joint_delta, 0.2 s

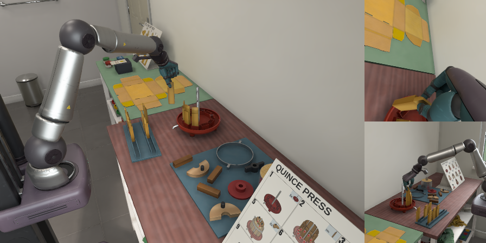R joints -23 32 11 77 0 36 -31, 586 334 221, 15 -16 -98, 54 84 -6, 0, tips 15 39 124, 16 57 125, 7 45 63, -10 42 56, -22 42 51. Torso joints 656. Base. Camera 222 -763 736, 30 79 -53, 92 -38 -5

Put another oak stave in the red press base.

R621632634321553609230501t502514495i503486494m500499501r500500500l500500500 B500500500
